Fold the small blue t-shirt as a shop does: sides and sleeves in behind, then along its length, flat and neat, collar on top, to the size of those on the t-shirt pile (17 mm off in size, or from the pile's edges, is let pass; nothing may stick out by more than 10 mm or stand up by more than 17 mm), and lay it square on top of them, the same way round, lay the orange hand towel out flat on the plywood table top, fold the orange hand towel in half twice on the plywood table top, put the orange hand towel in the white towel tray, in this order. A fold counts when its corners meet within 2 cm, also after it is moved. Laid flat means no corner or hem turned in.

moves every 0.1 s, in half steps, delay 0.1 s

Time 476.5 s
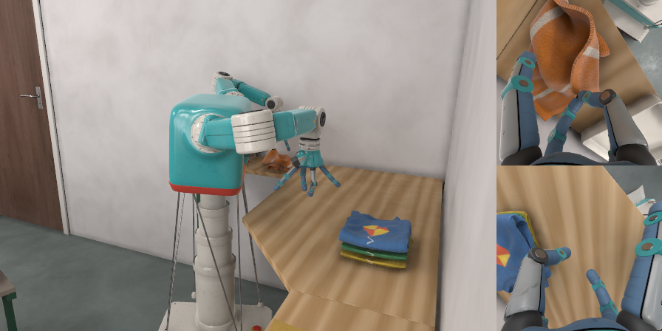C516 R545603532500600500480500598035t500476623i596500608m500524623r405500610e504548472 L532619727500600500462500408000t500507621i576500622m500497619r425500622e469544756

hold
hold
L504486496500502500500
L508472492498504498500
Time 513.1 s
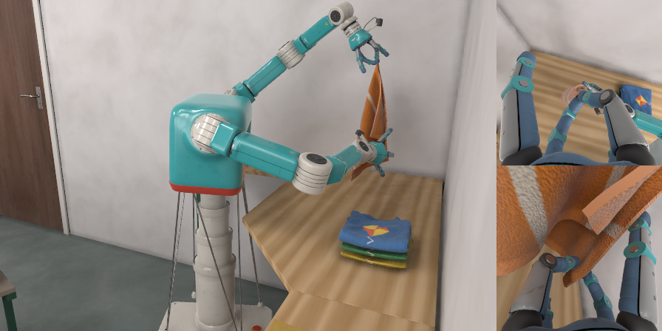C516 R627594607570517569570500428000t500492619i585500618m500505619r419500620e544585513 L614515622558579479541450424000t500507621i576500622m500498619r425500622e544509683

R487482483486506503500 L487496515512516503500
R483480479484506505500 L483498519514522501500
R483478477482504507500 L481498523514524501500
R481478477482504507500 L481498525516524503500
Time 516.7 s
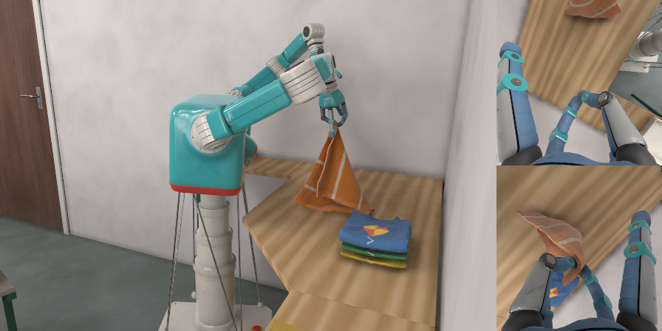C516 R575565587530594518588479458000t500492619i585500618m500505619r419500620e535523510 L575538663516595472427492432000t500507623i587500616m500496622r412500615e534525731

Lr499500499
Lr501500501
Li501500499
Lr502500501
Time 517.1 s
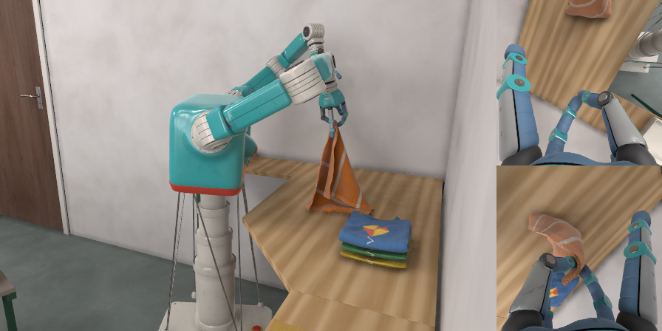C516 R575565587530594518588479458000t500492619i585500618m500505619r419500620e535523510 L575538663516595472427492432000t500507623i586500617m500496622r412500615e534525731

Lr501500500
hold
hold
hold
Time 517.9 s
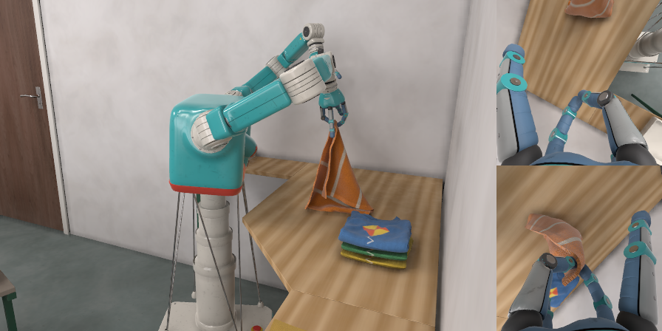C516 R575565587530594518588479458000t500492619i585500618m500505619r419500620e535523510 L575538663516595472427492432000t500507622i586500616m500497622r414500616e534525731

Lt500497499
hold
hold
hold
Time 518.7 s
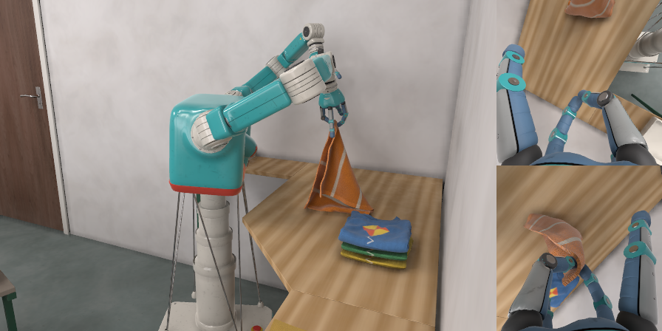C516 R575565587530594518588479458000t500492619i585500618m500505619r419500620e535523510 L575538663516595472427492432000t500507623i586500616m500496622r414500616e534525731

hold
hold
hold
hold
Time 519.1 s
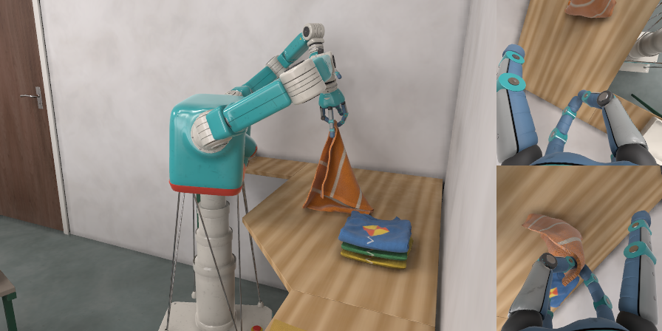C516 R575565587530594518588479458000t500492619i585500618m500505619r419500620e535523510 L575538663516595472427492432000t500507623i586500616m500496622r414500616e534525731

R502486500 L500504498498500498500
R508472498500502498500 L504510496496500496500i501500500
R514458499 L508516494494502496500t500499499i502500499m500501499r498500499
R516450499502504498500 L510522493492502494500t500502500i505500497m500496501r494500496
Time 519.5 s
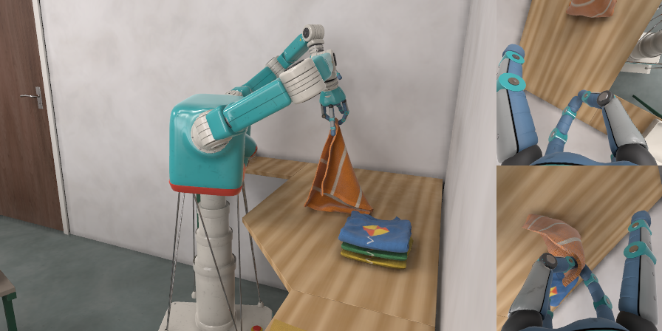C516 R577561587531593518588479457000t500492619i585500618m500505619r419500620e535522511 L576540663518594470427492432000t500507623i587500616m500496622r414500616e534527732

R518446499502506498500 L510524493492502494500t500504500i508500494m500493501r491500493
R518444499502506496500 L510524493492500494500t500505500m500492501
R518446501502508496500 L510524493492500494500i506500495m500494501r495500496
R518448499502508498500 L511524491492502494500t500503501m500496501
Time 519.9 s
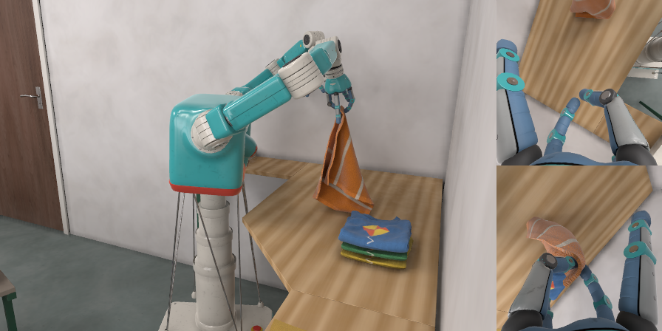C516 R581551587533593518586478454000t500492619i585500618m500505619r419500620e534519513 L578544661521591465426492433006t500510623i593500611m500491622r406500610e533529734

R516450499502508498500 L511522491492502492500
R516452499504510496500 L511522491490500491500t500502500m500498500
R516452499504510496500 L510522493490500493500t500501500
R516454499504510498500e493480520 L510522493492500494500t500501500m500498500
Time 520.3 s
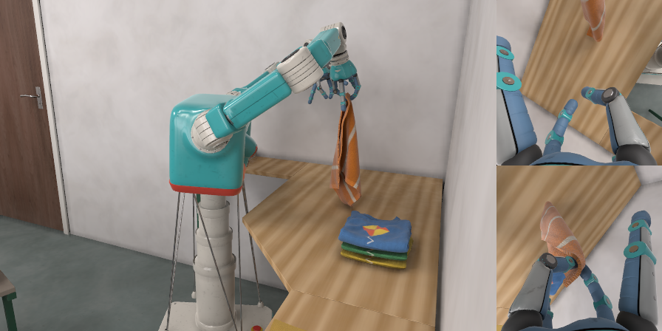C516 R585540587536591518582478447000t500492619i585500618m500505619r419500620e533515518 L581551659526587459425491435013t500514623i596500608m500487623r404500608e532534737

R516456499504510498500 L511522491492502494500t500501500
R514460499502512498500 L509522488492502492500t500502500m500497500
R514464499502512498500 L507520488492500492500m500498500
R514466499504512496500 L507520490492500494500t500503500m500497500
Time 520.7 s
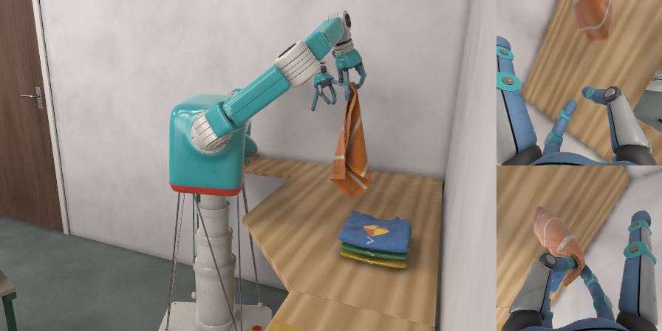C516 R589532587538591517578479441000t500492619i585500618m500505619r419500620e533512521 L584555657529584454424491436016t500515623i596500608m500486623r404500608e532536739

R514468499504512496500 L507520490492500494500t500502500
R512470499506514498500 L505520488492500492500t500502500m500497500
R512476499506514498500 L505520488494500492500m500498500
R510480499504512498500 L505520488494502494500t500502500m500498500
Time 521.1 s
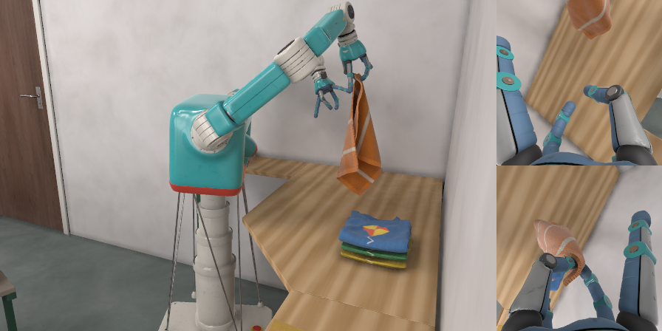C516 R592526586541590517572480433000t500492619i585500618m500505619r418500620e532510525 L586560654534579449424492436021t500517623i596500608m500483623r404500608e531539740

R510482499504514498500 L503520486492502494500
R510484499506514498500 L503520488492500494500m500499500e494506508
R510484499506514498500 L503520488492500494500t500501500m500499500
R510484499506516498500 L501518486492500492500t500501500m500499500
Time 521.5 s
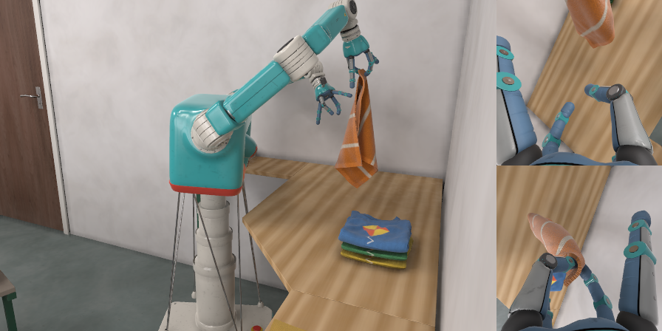C516 R595522586543589516564482426000t500492619i585500618m500505619r418500620e532509528 L587565651537575445423492437025t500519623i596500608m500481623r404500608e531541742

R512486499506518498500 L503520486492500492500m500499500
R510486499506518498500 L503520488494500492500t500501500m500498500
R508486498508518498500 L503518488494500494500t500501500
R508486498510520499500 L501518486492500494500t500502500
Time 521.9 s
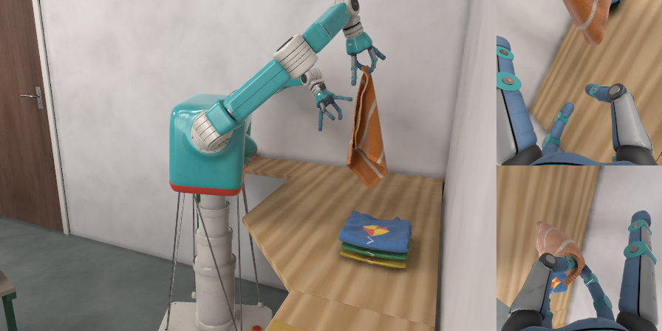C516 R598519586546587514553486416000t500492619i585500618m500505619r418500620e532508531 L588570648542569441422494438027t500520623i596500608m500480623r404500608e531544742

R510486501510522501500 L503518486492500492500m500499500
R510486501508522500500 L503518486492500492500m500499500
R508488498508522498500 L503518486494502494500
R508488498510522499500 L501518486494502494500t500501500m500498500
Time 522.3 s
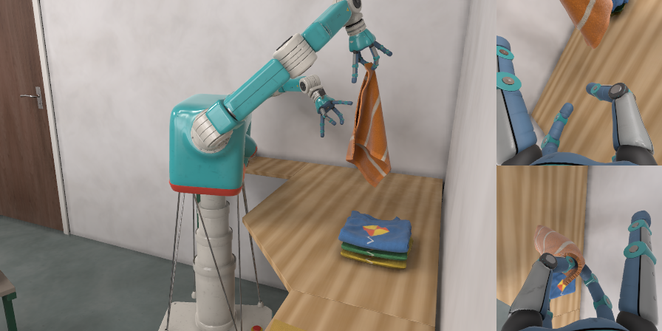C516 R601517586548587513539492408000t500492619i585500618m500505619r418500619e532507534 L589575645545563437422495438030t500522623i596500608m500478623r404500608e532548743

R508488498512524499500 L503518486492500492500m500499500
R508490498512524499500 L503518488492500492500t500502500m500498500
R508490498512526499500e495492510 L503516488494500492500t500501500m500499500
R506490498512526501500 L503518486494500492500t500501500m500499500
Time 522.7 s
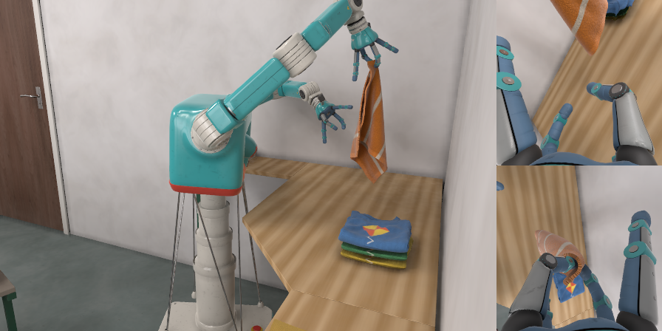C516 R603516585551585511522500402000t500492620i585500618m500505619r418500619e532507536 L590579642548558434421496439033t500523623i596500608m500477623r404500608e533551743

R506490500512526501500 L503516486494500494500m500499500
R506492500512528499500 L503516486492500494500t500501500m500499500
R506492498514528499500 L503516486492500492500t500501500m500499500
R506492498514528501500 L501518486494500492500t500502500m500498500
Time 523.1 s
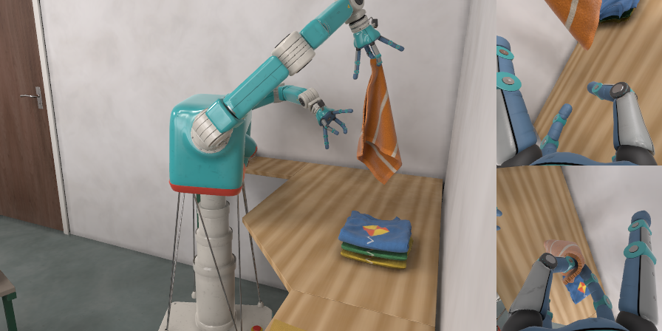C516 R605514585552585509504508400000t500492620i585500618m500505619r418500619e531506538 L591583639551553432421497439035t500524623i596500608m500476623r404500608e534555742

R506492498514530501500 L501516486494500492500
R504494500514530499500 L503514484494500492500e508526496
R504494498514530499500 L503514486494498492500e508526494
R504494498514530499500 L501516486494498492500t500501500m500499500
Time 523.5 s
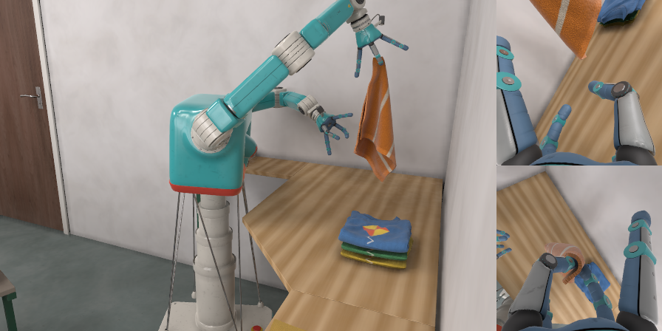C516 R607514585554584507482519403000t500492620i585500618m500505619r418500619e531506540 L592586636554546429421499439038t500526623i596500608m500474623r404500608e536560741

R502496500512524501500 L501512488494500494500
R500496502508518500500 L500506492496500496500
hold
hold
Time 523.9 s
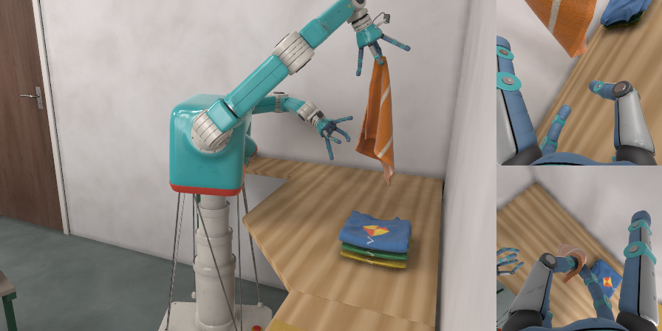C516 R608513585554584504464527411000t500492620i585500618m500505619r417500619e532506543 L593590633556541428421500438040t500527623i596500608m500474623r404500608e537567740

hold
L500498500
hold
hold
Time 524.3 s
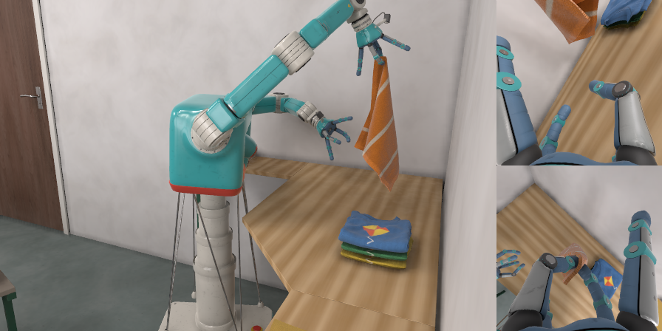C516 R608513585554584504464527411000t500492620i585500618m500505619r417500619e532506543 L593590633556541428421500438040t500527623i596500608m500473623r404500608e538567740

hold
hold
hold
hold
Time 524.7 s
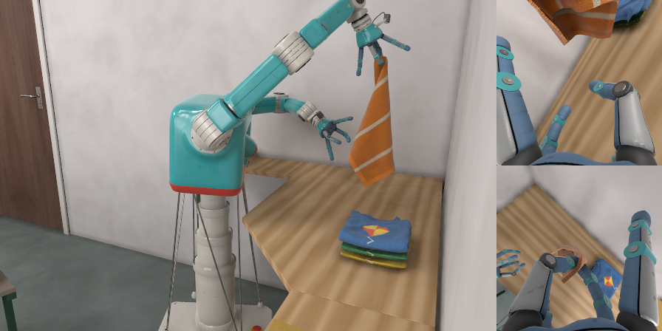C516 R608513585554584504464527411000t500492620i585500618m500505619r417500619e531506543 L593590633556541428421500438040t500527623i596500608m500473623r404500608e538567740

hold
hold
hold
hold
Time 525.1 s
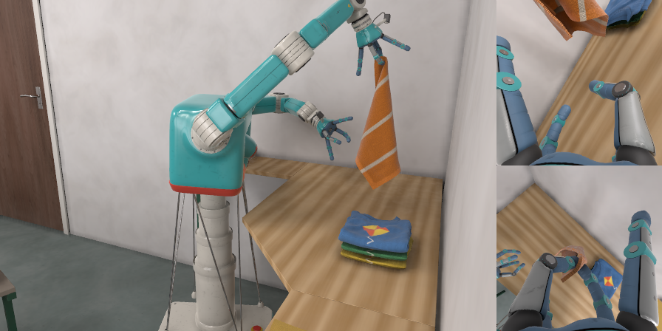C516 R608513585554584504464527411000t500492620i585500618m500505619r417500619e531506543 L593590633556541428421500438040t500527623i596500608m500473623r404500608e538567740

hold
hold
hold
hold
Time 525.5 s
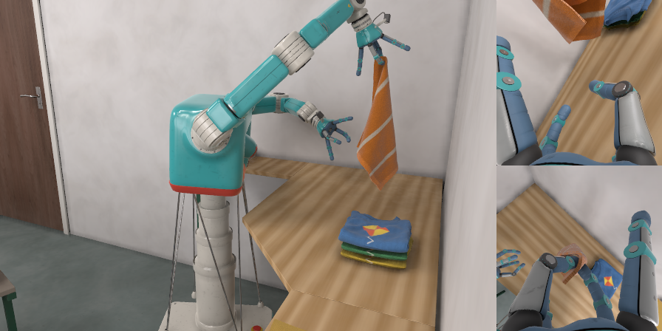C516 R608513585554584504464527411000t500492620i585500618m500505619r417500619e531506543 L593590633556541428421500438040t500527623i596500608m500473623r404500608e538567740

hold
hold
hold
hold
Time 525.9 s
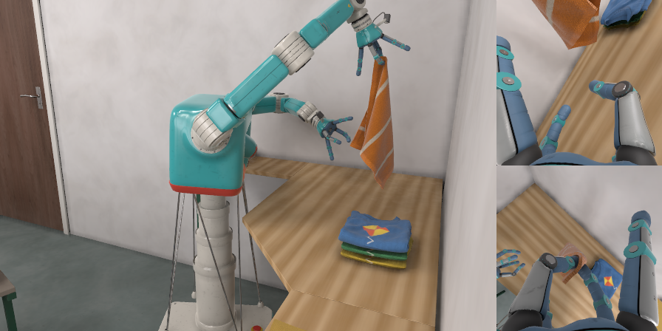C516 R608513585554584504464527411000t500492620i585500618m500505619r417500619e531506543 L593590633556541428421500438040t500527623i596500608m500473623r404500608e538567740

hold
hold
hold
hold
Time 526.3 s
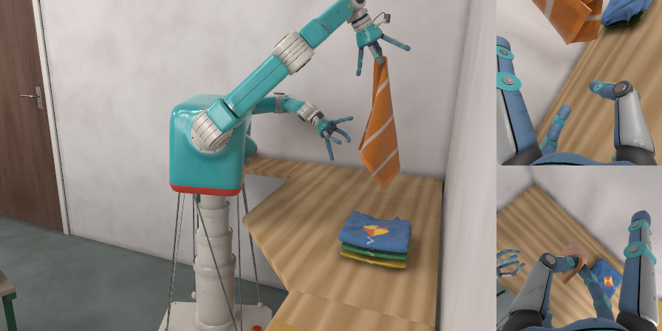C516 R608513585554584504464527411000t500492620i585500618m500505619r417500619e531506543 L593590633556541428421500438040t500527623i596500608m500473623r404500608e538567740

hold
hold
hold
hold
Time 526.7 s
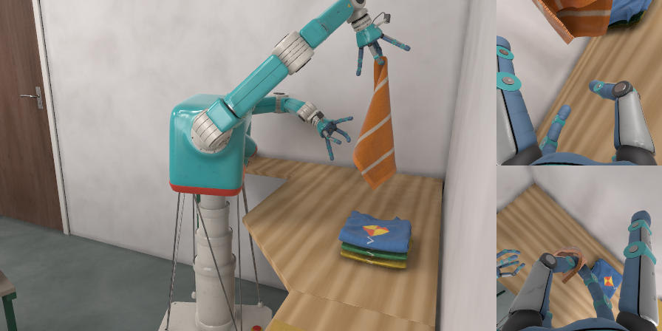C516 R608513585554584504464527411000t500492620i585500618m500505619r417500619e531506543 L593590633556541428421500438040t500527623i596500608m500473623r404500608e538567740

hold
hold
hold
hold
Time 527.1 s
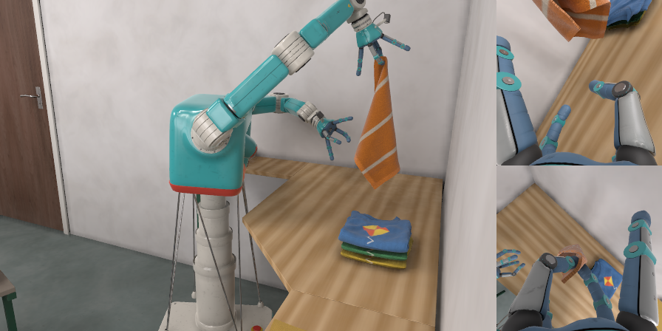C516 R608513585554584504464527411000t500492620i585500618m500505619r417500619e531506543 L593590633556541428421500438040t500527623i596500608m500473623r404500608e538567740

hold
hold
hold
hold
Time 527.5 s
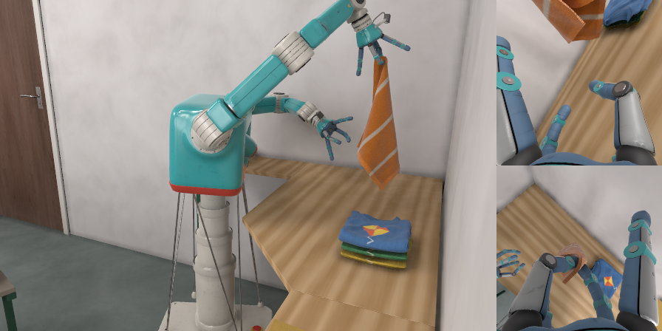C516 R608513585554584504464527411000t500492620i585500618m500505619r417500619e531506543 L593590633556541428421500438040t500527623i596500608m500473623r404500608e538567740

hold
hold
hold
hold
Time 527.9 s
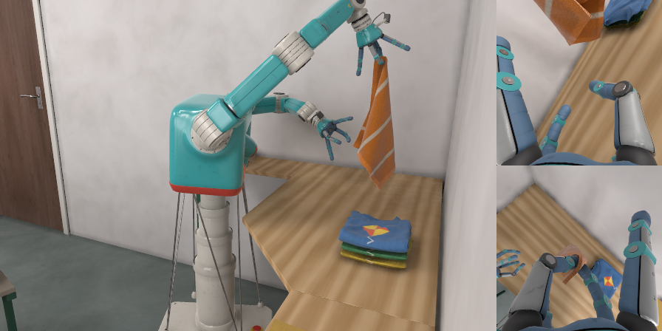C516 R608513585554584504464527411000t500492620i585500618m500505619r417500619e531506543 L593590633556541428421500438040t500527623i596500608m500473623r404500608e538567740

hold
hold
hold
hold
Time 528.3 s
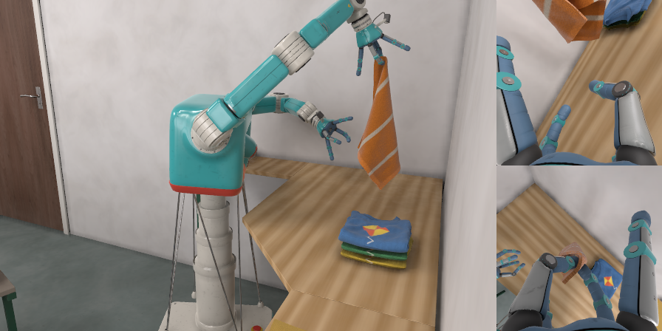C516 R608513585554584504464527411000t500492620i585500618m500505619r417500619e531506543 L593590633556541428421500438040t500527623i596500608m500473623r404500608e538567740

hold
hold
hold
hold
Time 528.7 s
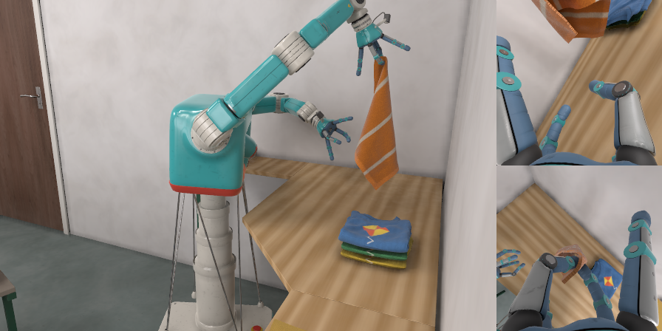C516 R608513585554584504464527411000t500492620i585500618m500505619r417500619e531506543 L593590633556541428421500438040t500527623i596500608m500473623r404500608e538567740

hold
hold
hold
hold
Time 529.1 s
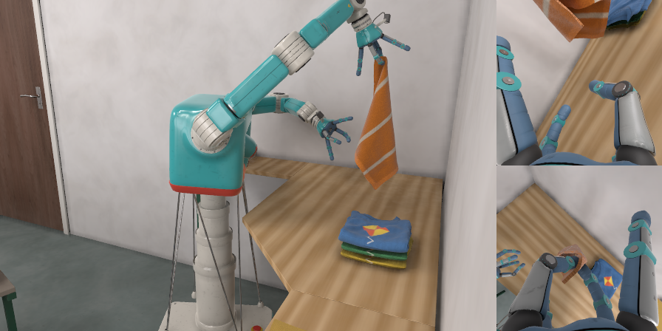C516 R608513585554584504464527411000t500492620i585500618m500505619r417500619e531506543 L593590633556541428421500438040t500527623i596500608m500473623r404500608e538567740

hold
hold
hold
hold
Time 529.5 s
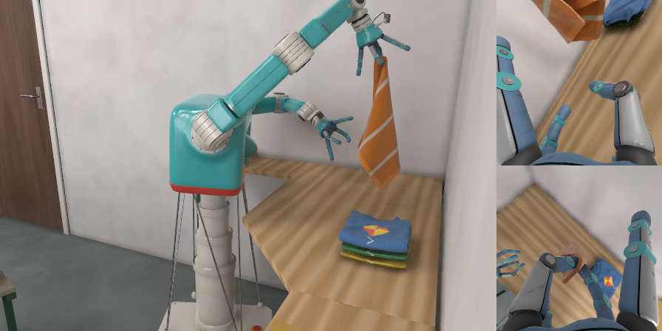C516 R608513585554584504464527411000t500492620i585500618m500505619r417500619e531506543 L593590633556541428421500438040t500527623i596500608m500473623r404500608e538567740

hold
hold
hold
hold
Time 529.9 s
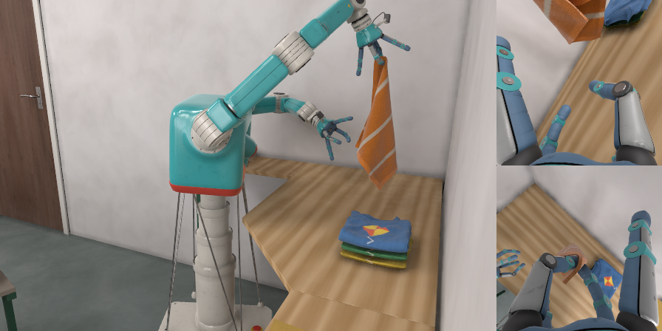C516 R608513585554584504464527411000t500492620i585500618m500505619r417500619e531506543 L593590633556541428421500438040t500527623i596500608m500473623r404500608e538567740

hold
hold
hold
hold
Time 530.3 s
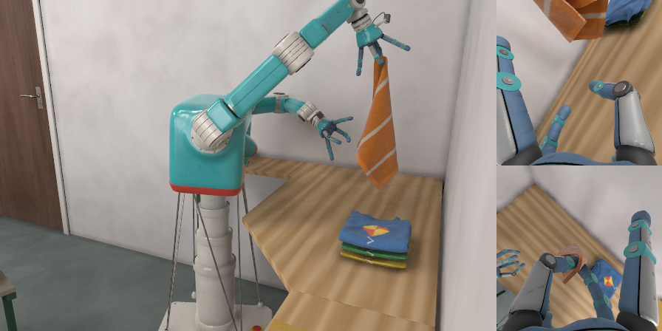C516 R608513585554584504464527411000t500492620i585500618m500505619r417500619e531506543 L593590633556541428421500438040t500527623i596500608m500473623r404500608e538567740

hold
hold
hold
hold
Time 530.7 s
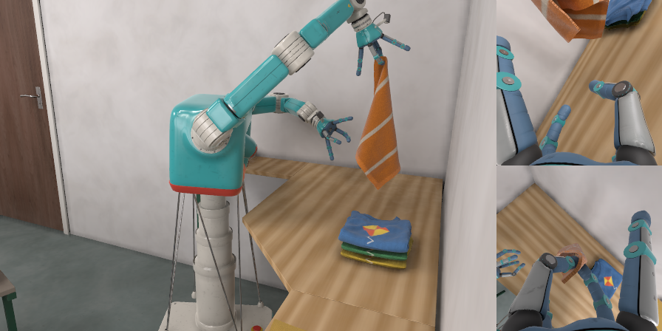C516 R608513585554584504464527411000t500492620i585500618m500505619r417500619e531506543 L593590633556541428421500438040t500527623i596500608m500473623r404500608e538567740

hold
hold
hold
hold
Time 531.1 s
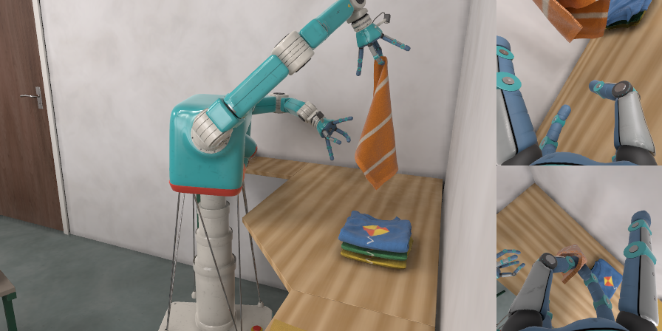C516 R608513585554584504464527411000t500492620i585500618m500505619r417500619e531506543 L593590633556541428421500438040t500527623i596500608m500473623r404500608e538567740

hold
hold
hold
hold
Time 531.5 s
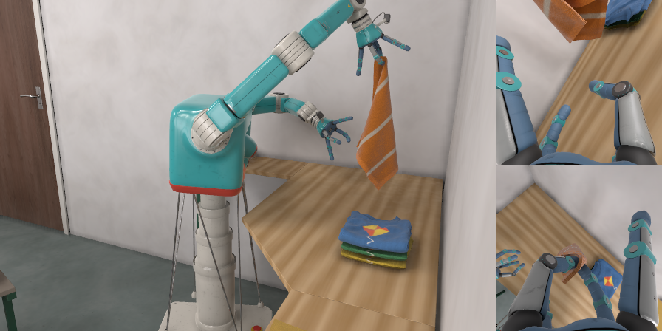C516 R608513585554584504464527411000t500492620i585500618m500505619r417500619e531506543 L593590633556541428421500438040t500527623i596500608m500473623r404500608e538567740

hold
hold
hold
hold
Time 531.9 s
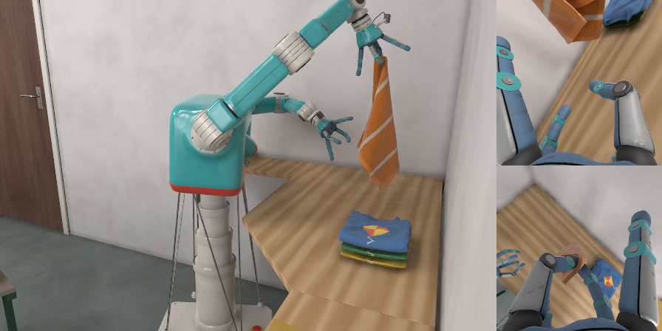C516 R608513585554584504464527411000t500492620i585500618m500505619r417500619e531506543 L593590633556541428421500438040t500527623i596500608m500473623r404500608e538567740

hold
hold
hold
hold
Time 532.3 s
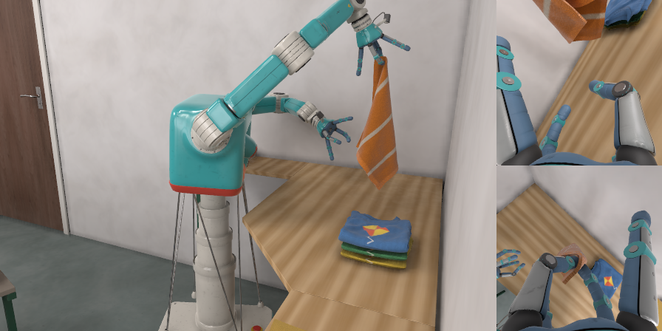C516 R608513585554584504464527411000t500492620i585500618m500505619r417500619e531506543 L593590633556541428421500438040t500527623i596500608m500473623r404500608e538567740

hold
hold
hold
hold
